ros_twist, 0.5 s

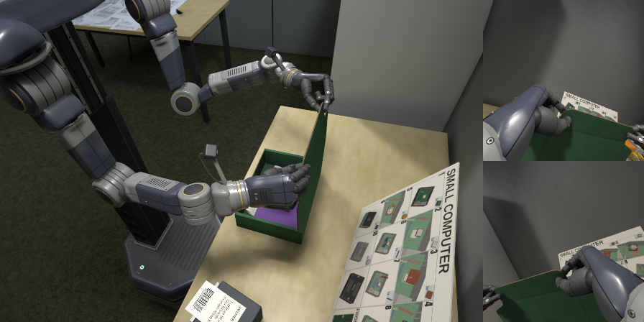R 614 -110 283, 40 87 -29, 88 -28 38, 0, tips 17 38 124, 16 52 125, 6 44 65, -10 40 58, -21 41 52. L 614 108 283, 40 -87 -29, -88 -28 -38, 0, tips 16 -38 123, 17 -52 125, 6 -43 65, -10 -41 58, -21 -41 52. Base. Camera 688 -553 786, -30 62 -73, 93 35 -9

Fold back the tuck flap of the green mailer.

right_twist: {linear: {x: -0.035, y: 0.001, z: -0.016}, angular: {x: -0.22, y: -0.65, z: 0.14}}
right_gripper: {position: 0.000}
right_thumb: {thumb_x: -0.002, thumb_y: -0.001, thumb_z: 0.001}
right_index: {index_x: 0.000, index_y: 0.000, index_z: 0.000}
right_middle: {middle_x: 0.000, middle_y: 0.002, middle_z: -0.003}
right_ring: {ring_x: -0.002, ring_y: 0.004, ring_z: -0.002}
right_little: {little_x: -0.001, little_y: 0.002, little_z: -0.002}
left_twist: {linear: {x: -0.035, y: 0.000, z: -0.016}, angular: {x: 0.22, y: -0.64, z: -0.15}}
left_gripper: {position: 0.000}
left_thumb: {thumb_x: -0.003, thumb_y: 0.001, thumb_z: 0.001}
left_index: {index_x: 0.000, index_y: 0.000, index_z: 0.000}
left_middle: {middle_x: 0.000, middle_y: -0.002, middle_z: -0.002}
left_ring: {ring_x: -0.001, ring_y: -0.005, ring_z: -0.004}
left_little: {little_x: 0.000, little_y: -0.001, little_z: -0.002}
cmd_vel: {linear: {x: 0.000, y: 0.000}, angular: {z: 0.000}}
